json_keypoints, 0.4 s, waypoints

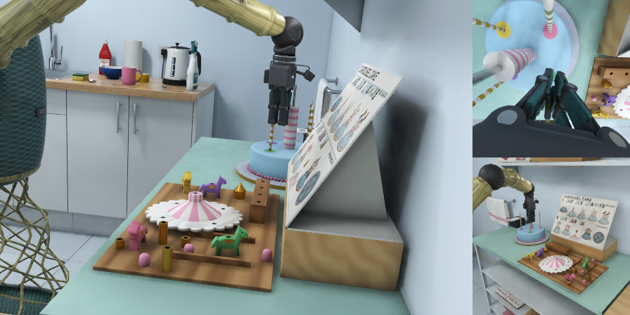R 910 -70 1019, 0 0 -100, -33 -94 0, 7. Base. Camera 852 -1409 1244, -4 97 -25, 100 6 8
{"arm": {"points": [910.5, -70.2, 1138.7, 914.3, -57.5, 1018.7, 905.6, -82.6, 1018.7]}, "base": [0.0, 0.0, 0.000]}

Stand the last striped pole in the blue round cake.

{"arm": {"points": [910.6, -70.5, 1133.4, 913.5, -60.9, 1013.4, 906.9, -79.8, 1013.4]}, "base": [0.1, 0.0, 0.000]}
